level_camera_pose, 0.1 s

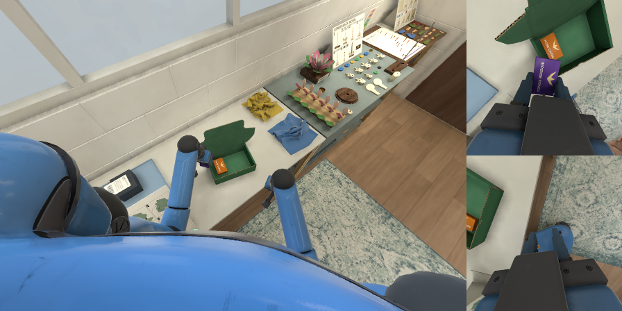R 185 777 273, 9 98 19, 90 0 -44, 32. L -132 757 407, 12 97 23, 96 -5 -28, 44. Base. Head 13 60. Camera 962, 0 86 50, 100 0 0
R546694318509598519590500456032 L467689352512597523596495472044 B500500500 E500500

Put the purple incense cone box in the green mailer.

L480692357508596526600494493033 E499500
